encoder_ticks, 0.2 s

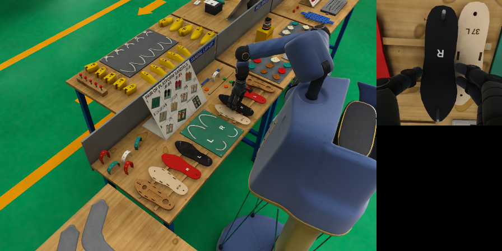R joints 15 81 -32 126 -81 -17 49, 455 -524 51, 1 0 -100, 18 98 0, 66, tips 0 -45 176, 15 40 177, -15 46 178. Torso joints 771. Base. Camera 52 929 1484, 30 -59 -74, -89 -46 0
2221,2973,1679,3482,1129,1850,2602,66,0,-45,176,15,40,177,-15,46,178,771,0,0,2048

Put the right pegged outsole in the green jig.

2300,2939,1615,3496,1089,1838,2648,51,0,-40,175,15,40,177,-15,38,177,772,0,0,2048
